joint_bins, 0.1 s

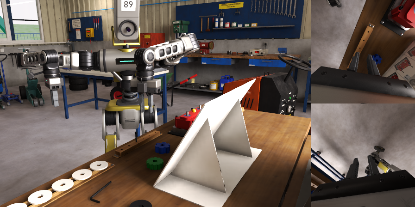R joints 110 82 -101 126 -83 95 -73, 330 -330 132, 1 0 -100, -89 -45 -1, 28. L joints 109 16 -111 72 -68 82 24, 523 77 137, 0 0 -100, 45 89 0, 24. Torso joints 381. Base. Camera 1502 28 412, -96 8 -25, 9 100 -2

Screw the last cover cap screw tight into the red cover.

128 128 128 128 128 128 128 64 121 115 128 106 129 129 129 55 128 128 128 128
